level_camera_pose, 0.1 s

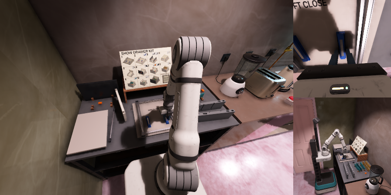R 152 702 457, 3 99 -15, 98 1 21, 25. Base. Camera 738, 0 71 70, 100 0 0
R538675364503599485598501521025 B500500500

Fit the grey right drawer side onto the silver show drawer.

R538673364
